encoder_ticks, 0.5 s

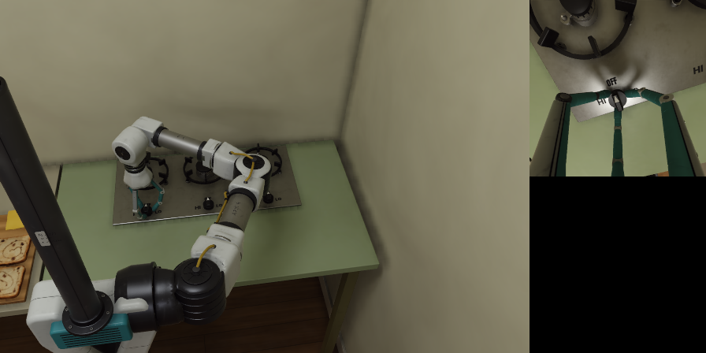R joints 83 29 -83 88 -99 92 18, 541 -39 24, 0 0 -100, -76 -65 0, 29, tips 0 -22 198, 18 10 199, -17 10 199. Torso joints 337. Base. Camera -444 -243 1227, 66 -12 -74, -15 -99 3
2996,2373,1099,3050,927,3094,2254,29,0,-22,198,18,10,199,-17,10,199,337,0,0,2048

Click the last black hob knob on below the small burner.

2985,2371,1093,3043,919,3083,2249,12,0,7,188,-23,-9,179,23,-12,177,337,0,0,2048
